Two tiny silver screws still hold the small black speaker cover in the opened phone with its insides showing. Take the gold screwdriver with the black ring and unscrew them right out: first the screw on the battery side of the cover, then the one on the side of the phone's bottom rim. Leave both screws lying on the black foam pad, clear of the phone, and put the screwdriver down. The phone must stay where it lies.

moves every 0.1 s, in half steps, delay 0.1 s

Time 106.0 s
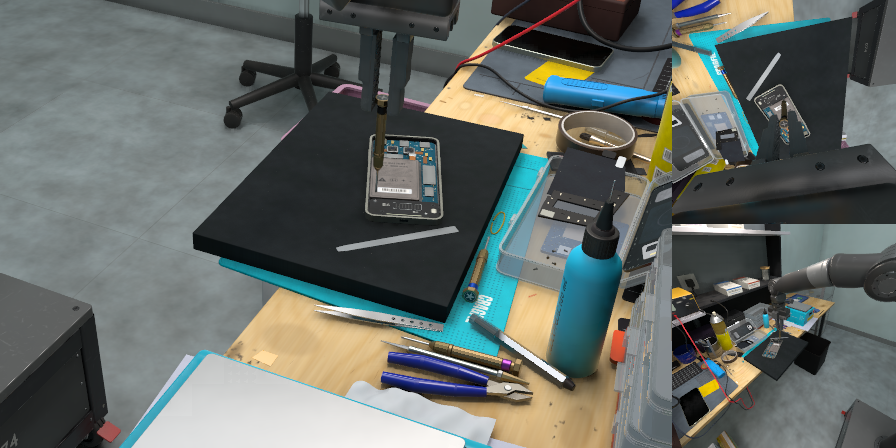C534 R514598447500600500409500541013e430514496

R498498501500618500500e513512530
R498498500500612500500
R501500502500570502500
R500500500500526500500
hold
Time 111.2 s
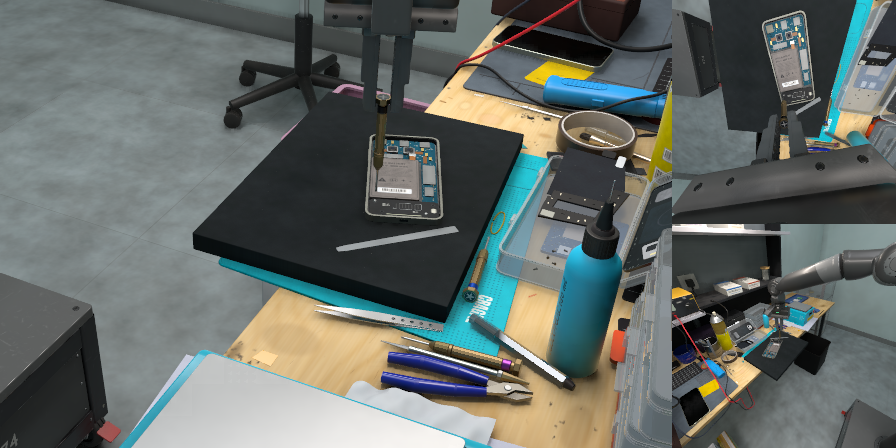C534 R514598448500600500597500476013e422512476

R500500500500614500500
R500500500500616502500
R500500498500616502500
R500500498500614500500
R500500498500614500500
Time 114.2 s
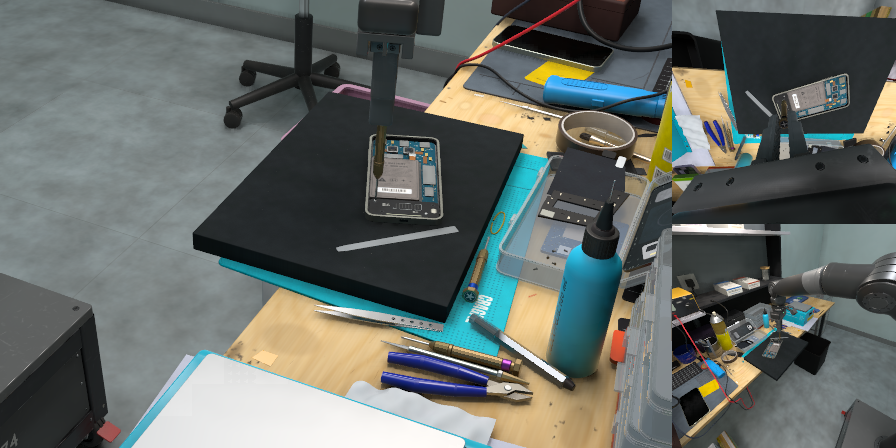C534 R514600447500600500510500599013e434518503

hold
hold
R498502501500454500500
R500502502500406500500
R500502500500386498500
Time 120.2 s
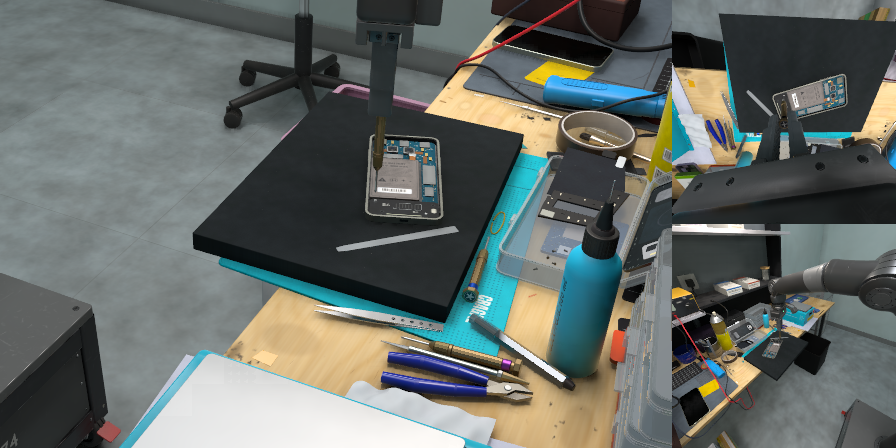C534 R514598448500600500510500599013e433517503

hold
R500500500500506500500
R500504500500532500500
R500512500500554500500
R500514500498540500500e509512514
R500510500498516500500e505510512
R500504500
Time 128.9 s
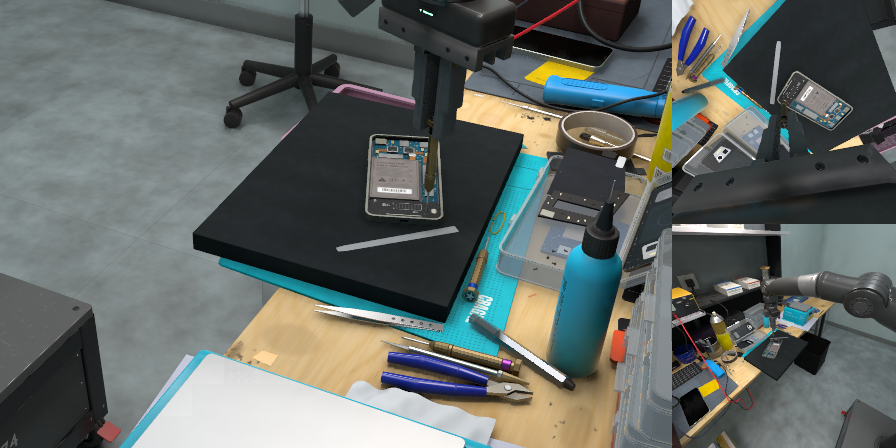C534 R526600443500600500425500566013e436530488

R500502498500380500500
R500502498500380498500
R500502498500382500500
R500502500500382500500
R500502500500382500500
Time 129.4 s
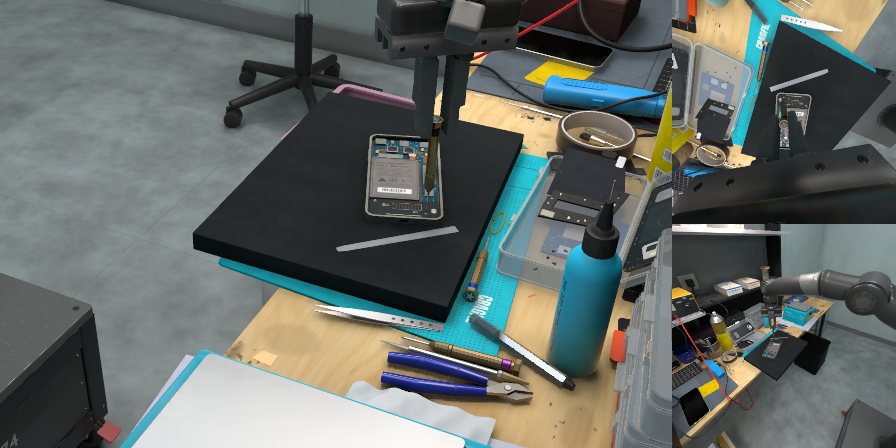C534 R526600442500600499407500463013e435530484

R500502498502382500500
R502502500500382500500
R500502500500380500500
R501502502500380500500
R500502500500382500500
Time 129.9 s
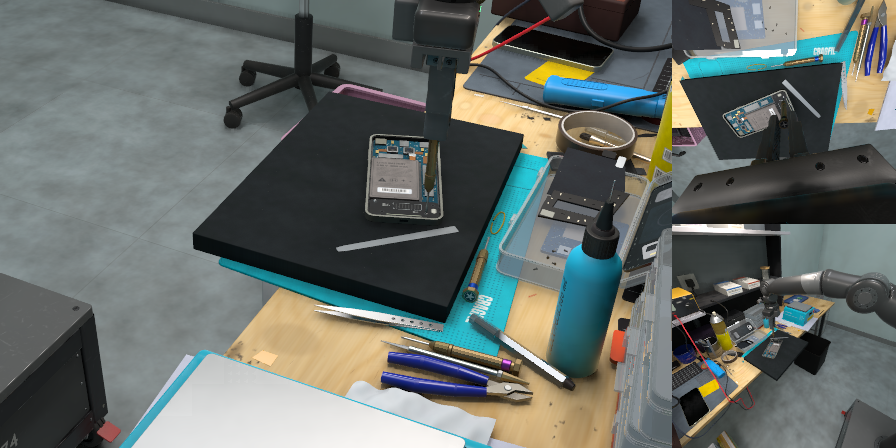C534 R526600442500600500502500400013e434531479

R500502500500382500500
R500502502500382500500
R500502502500382500500
R500502502500380498500
R498502501502380499500
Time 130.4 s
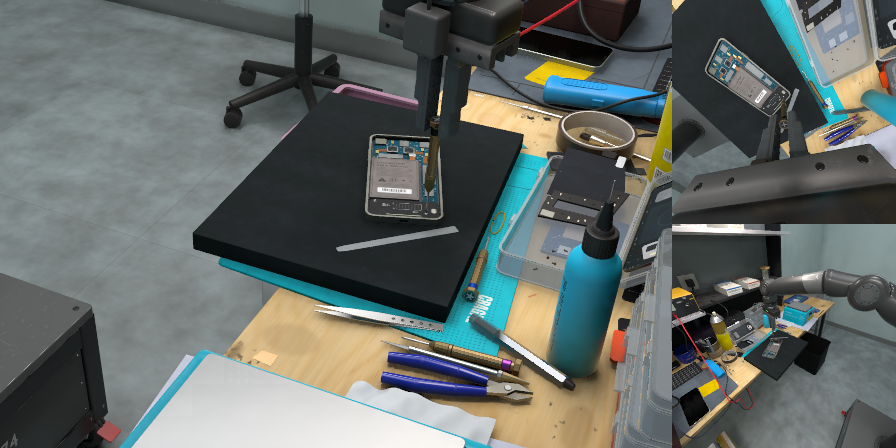C534 R526601443500600499584500446013e433531477

R498502500500382500500
R498502500500382500500
R498502501500382500500
R498500500500390498500
R498490500500430500500
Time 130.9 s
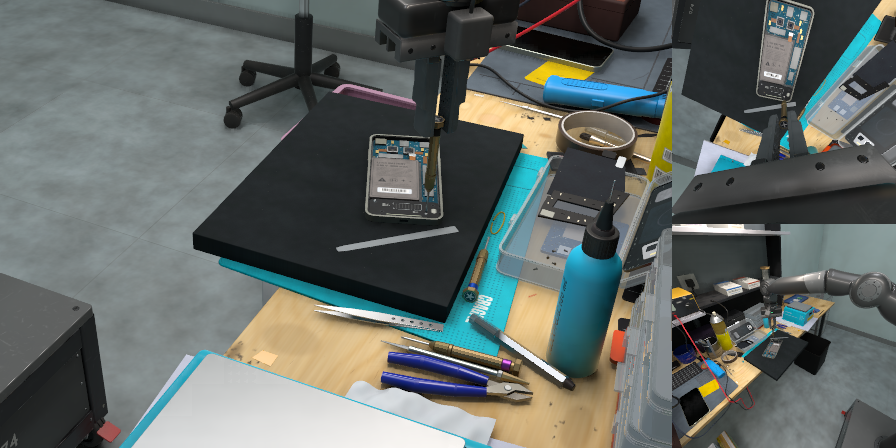C534 R526601443500600500581500558013e430531472

R500480500500482500500
R500484500500544500500
R500494500500592500500
R502498500500614500500
R502498500500618502500
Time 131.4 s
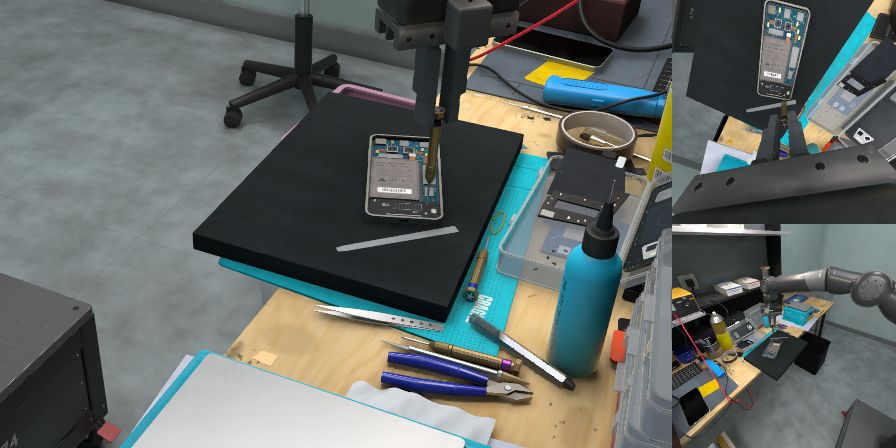C534 R526598443500600500596500528013e431530473

R500498500500618502500
R500500500500618500500
R502498500500618500500
R502500499500620502500
R500500498500620502500
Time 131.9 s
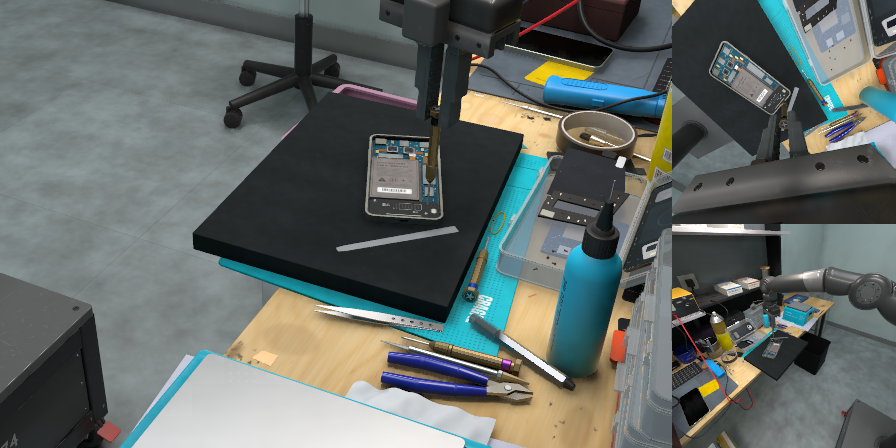C534 R526598443500600500569500427013e432530477

R500500498500618500500
R500498498500618500500
R500500500500618500500
R498500500500618500500
R499500498500618500500
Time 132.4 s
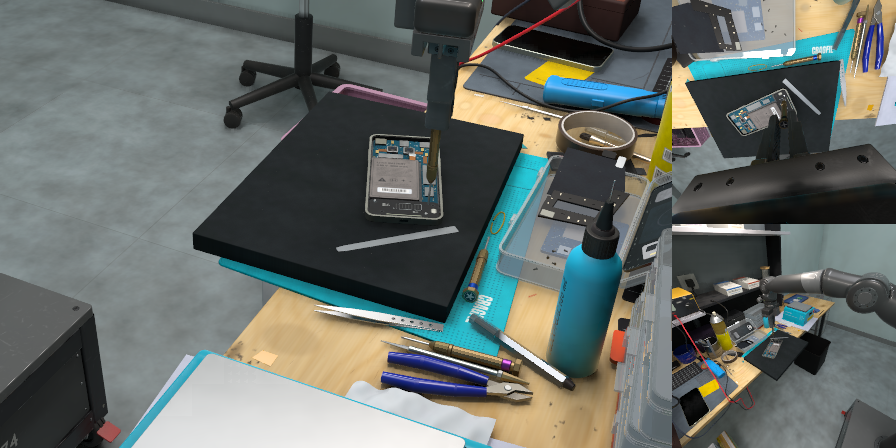C534 R526598443500600500466500406013e434530480

R499500498500618502500
R498500500500620502500
R498498500500620500500
R498498500500618500500
R498500500500618500500
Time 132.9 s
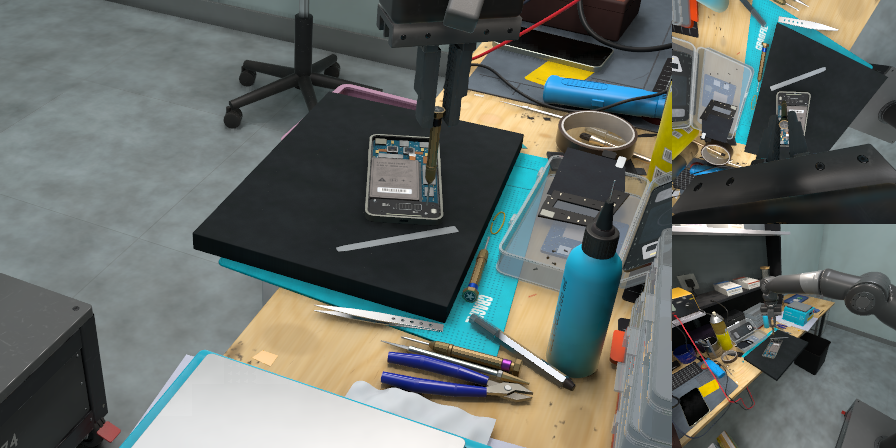C534 R526598442500600500401500487013e435530483

R498500500500618500500
R498500501500618500500
R500500502500618502500
R500498500500620502500
R500500500500612502500
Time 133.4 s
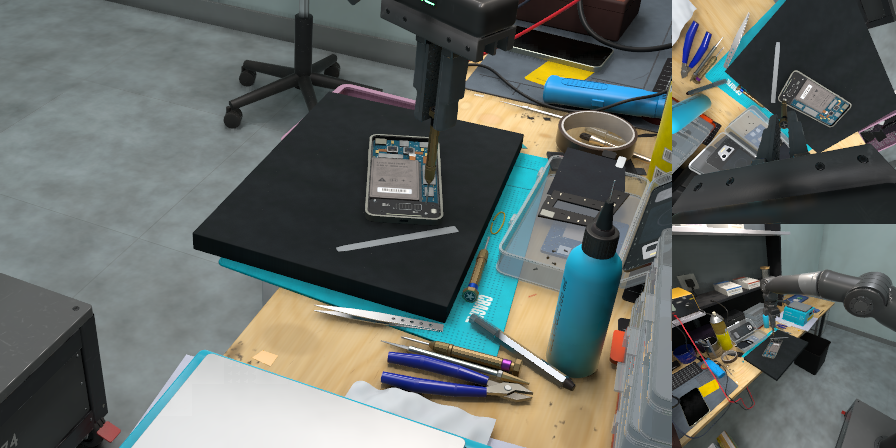C534 R526598442500600500453500588013e436531487

R500500502498570500500
R500500500498526500500
hold
R498500500
hold
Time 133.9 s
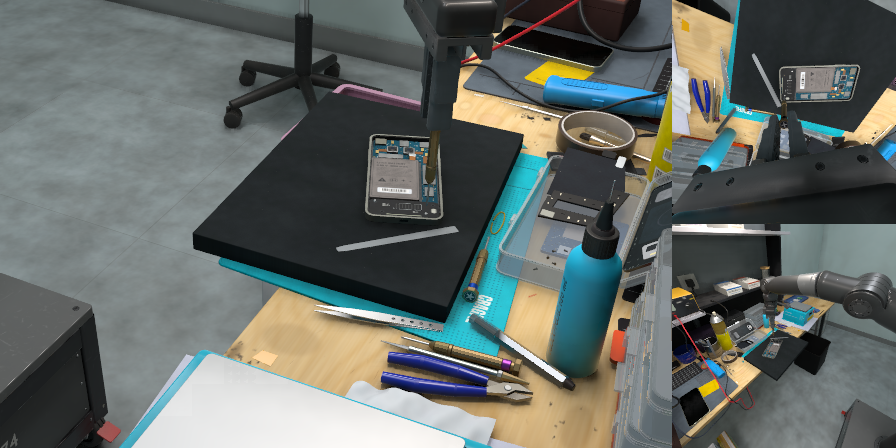C534 R526598443500600500482500598013e437530488

hold
R501506502
R501512502
R500514502
R500510500
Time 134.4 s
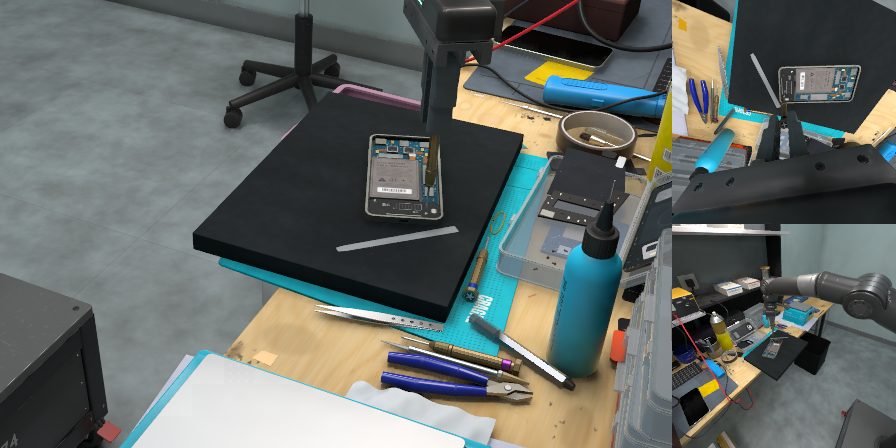C534 R526600443500600499482500598013e437531489

hold
R500502500
hold
hold
R500498500
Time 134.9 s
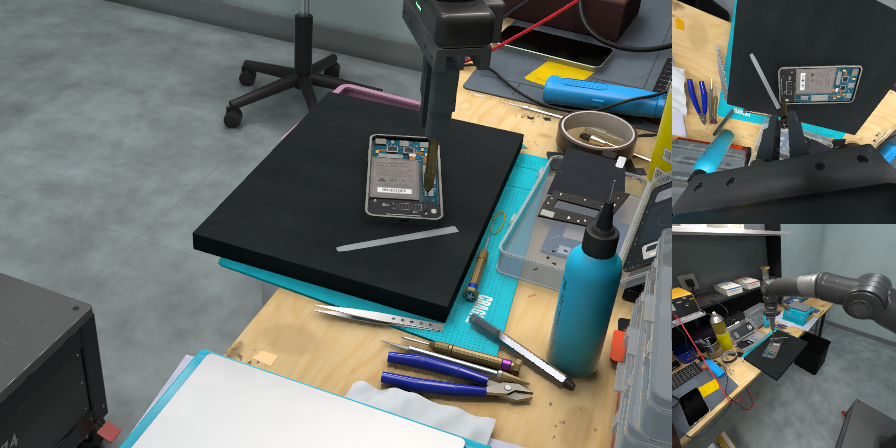C534 R526600443500600500482500598013e437531489

R500494500
hold
R502498500
R502504500
R500506500
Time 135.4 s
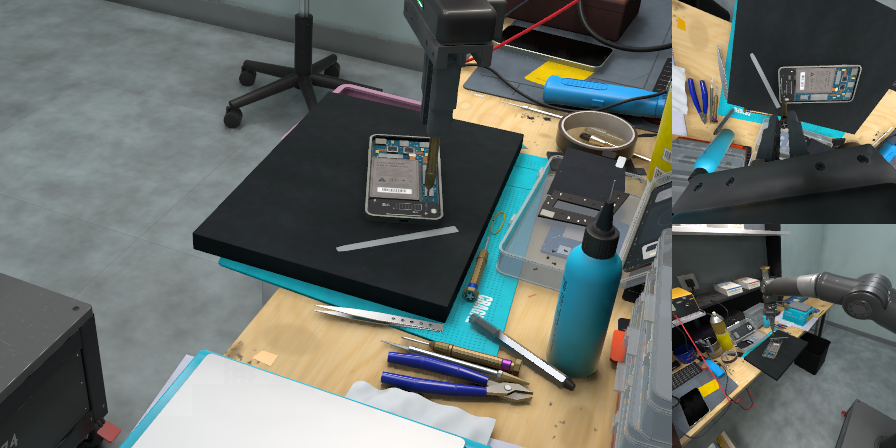C534 R526600443500600499482501598013e437531489

R500504500
hold
hold
R500502500502454500500
R498502500502408500500
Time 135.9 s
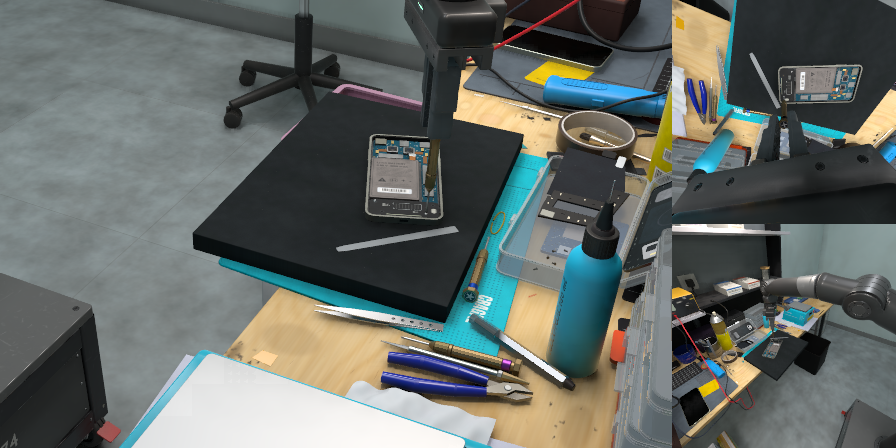C534 R526600443500600500479500598013e437532489

R498502500500388498500
R498502500500386498500
R500502500500386500500
R500502500500386500500
R499502498500386500500
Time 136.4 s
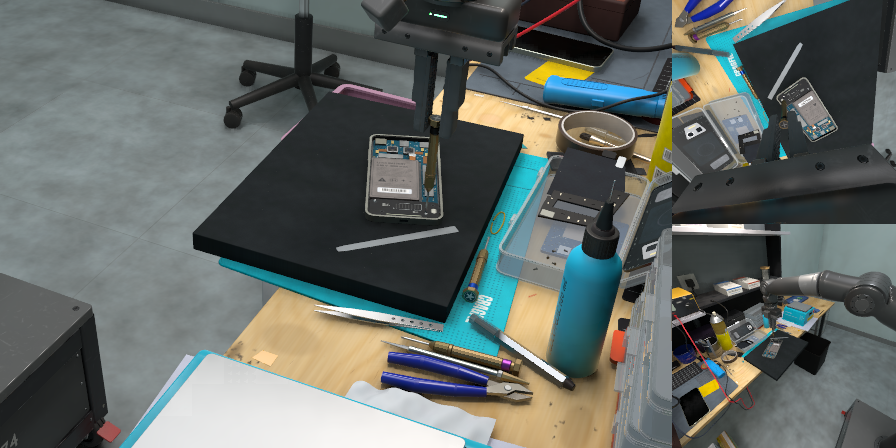C534 R526600443500600500403500522013e435530485

R499502498500388500500
R500502498500388500500
R500502500500386500500
R500502500500386500500
R500502500502388500500
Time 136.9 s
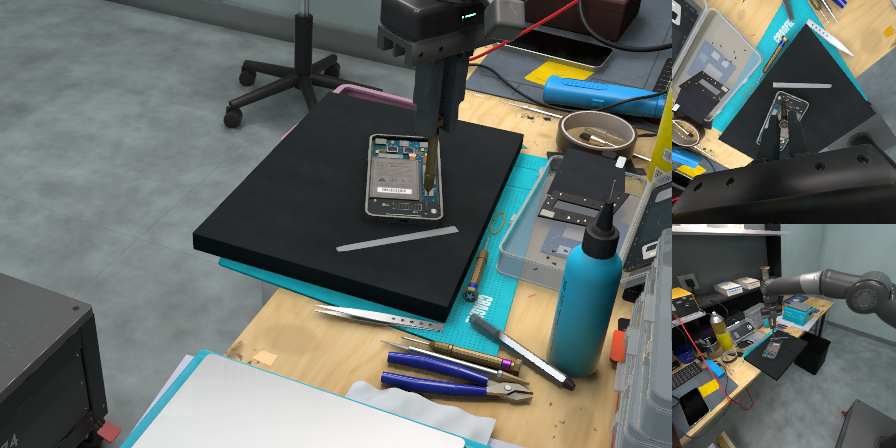C534 R526600443500600499425500434013e434530482

R500502500502388500500
R500502500500386500500
R500502500500386498500
R500502500500388498500
R500502500500388500500
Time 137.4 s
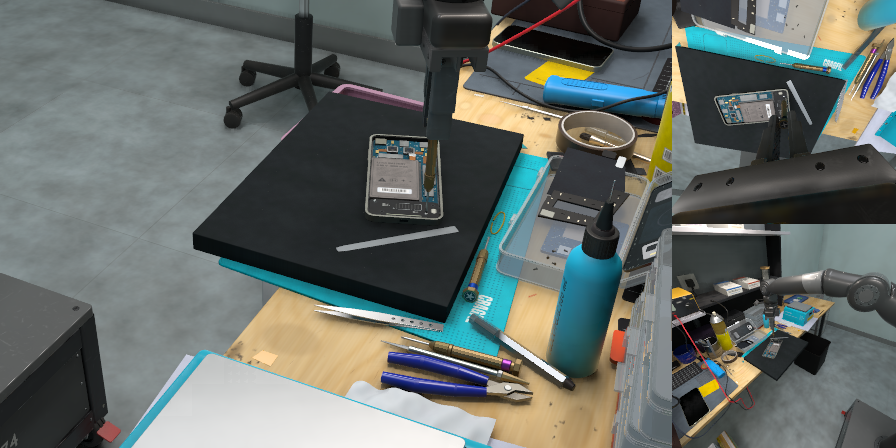C534 R526600443500600500519500402013e433530478

R500502500500386500500
R500502500500386500500
R500502502500386498500
R500502502500388498500
R500502502500388500500
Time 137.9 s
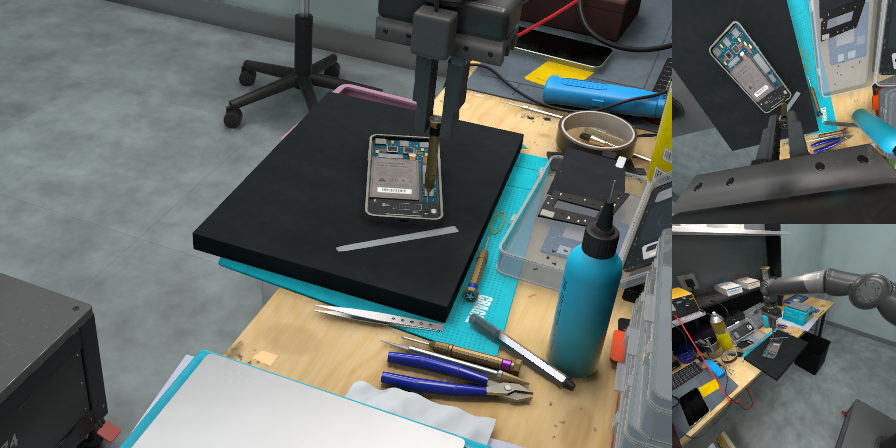C534 R526601443500600500597500477013e431530474

R498502501500386500500
R498502500500386500500
R498502500500388500500
R498500500500394500500
R498490500502432499500
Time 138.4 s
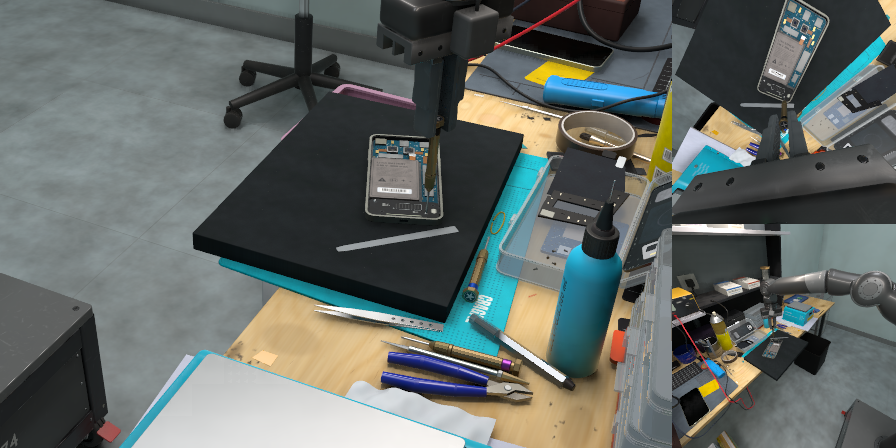C534 R526601443500600499576501565013e430531472

R500480500502484500500
R500482500500544500500
R500494500500588500500
R502498500500608500500
R502500500500612502500
